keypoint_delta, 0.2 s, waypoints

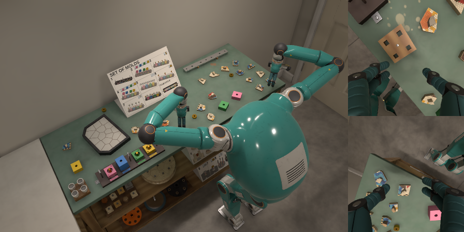R 523 1245 1303, 1 100 0, -42 0 -91, 67, tips 0 -43 145, 12 42 147, -12 42 147. L -43 1266 1016, 0 100 0, 5 0 100, 69, tips 0 44 145, 12 -43 147, -12 -42 147. Base. Camera 1354, -6 76 64, 100 7 0

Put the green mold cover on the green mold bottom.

R500500502501501502498499494t500500500i500500500m500500500 L552505534508499498492501508 B500500500
